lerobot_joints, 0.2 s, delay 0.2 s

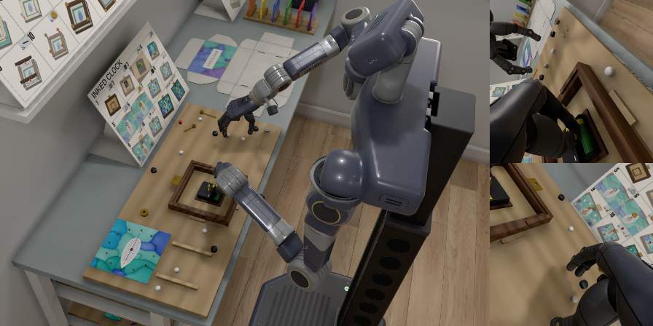R joints 74 84 -117 113 51 -35 33, 431 -234 93, 1 0 -100, 91 42 0, 67, tips 15 6 125, 24 88 126, 6 88 126, -10 41 66, -21 39 59. L joints -10 5 -12 105 29 -76 -75, 409 -12 58, 40 -2 -92, 2 100 -1, 0, tips 12 -40 123, 17 -48 124, 7 -45 63, -10 -43 56, -22 -42 51. Torso joints 609. Base. Camera 95 982 1330, 16 -65 -74, -95 -30 6
{"right_j1.pos": 74.0, "right_j2.pos": 83.8, "right_j3.pos": -116.9, "right_j4.pos": 113.3, "right_j5.pos": 51.4, "right_j6.pos": -34.6, "right_j7.pos": 33.2, "right_grip.pos": 70, "right_thumb_x.pos": 14.7, "right_thumb_y.pos": 5.8, "right_thumb_z.pos": 124.7, "right_index_x.pos": 23.8, "right_index_y.pos": 87.6, "right_index_z.pos": 125.6, "right_middle_x.pos": 6.2, "right_middle_y.pos": 87.6, "right_middle_z.pos": 125.6, "right_ring_x.pos": -9.7, "right_ring_y.pos": 40.6, "right_ring_z.pos": 65.9, "right_little_x.pos": -21.5, "right_little_y.pos": 39.4, "right_little_z.pos": 59.1, "left_j1.pos": -10.0, "left_j2.pos": 5.5, "left_j3.pos": -12.2, "left_j4.pos": 104.9, "left_j5.pos": 29.1, "left_j6.pos": -76.2, "left_j7.pos": -74.7, "left_grip.pos": 0, "left_thumb_x.pos": 12.1, "left_thumb_y.pos": -40.4, "left_thumb_z.pos": 123.4, "left_index_x.pos": 17.2, "left_index_y.pos": -47.8, "left_index_z.pos": 124.5, "left_middle_x.pos": 6.6, "left_middle_y.pos": -44.9, "left_middle_z.pos": 63.1, "left_ring_x.pos": -10.2, "left_ring_y.pos": -42.7, "left_ring_z.pos": 56.3, "left_little_x.pos": -22.3, "left_little_y.pos": -41.7, "left_little_z.pos": 51.5, "t1.pos": 608.8, "forward.pos": 0.0, "left.pos": 0.0, "turn_left.pos": 0.0}

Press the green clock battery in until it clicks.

{"right_j1.pos": 74.2, "right_j2.pos": 83.9, "right_j3.pos": -116.9, "right_j4.pos": 113.5, "right_j5.pos": 51.4, "right_j6.pos": -34.6, "right_j7.pos": 33.2, "right_grip.pos": 70, "right_thumb_x.pos": 14.8, "right_thumb_y.pos": 6.1, "right_thumb_z.pos": 124.7, "right_index_x.pos": 23.8, "right_index_y.pos": 87.7, "right_index_z.pos": 125.6, "right_middle_x.pos": 6.1, "right_middle_y.pos": 87.8, "right_middle_z.pos": 125.6, "right_ring_x.pos": -9.7, "right_ring_y.pos": 40.6, "right_ring_z.pos": 65.5, "right_little_x.pos": -21.3, "right_little_y.pos": 39.4, "right_little_z.pos": 59.1, "left_j1.pos": -10.1, "left_j2.pos": 8.6, "left_j3.pos": -12.1, "left_j4.pos": 107.3, "left_j5.pos": 28.6, "left_j6.pos": -82.1, "left_j7.pos": -70.8, "left_grip.pos": 0, "left_thumb_x.pos": 17.8, "left_thumb_y.pos": -62.7, "left_thumb_z.pos": 113.7, "left_index_x.pos": 22.0, "left_index_y.pos": -27.9, "left_index_z.pos": 113.9, "left_middle_x.pos": 6.6, "left_middle_y.pos": -45.3, "left_middle_z.pos": 62.5, "left_ring_x.pos": -10.3, "left_ring_y.pos": -42.7, "left_ring_z.pos": 56.1, "left_little_x.pos": -21.3, "left_little_y.pos": -41.7, "left_little_z.pos": 50.5, "t1.pos": 608.5, "forward.pos": 0.1, "left.pos": 0.0, "turn_left.pos": 0.0}
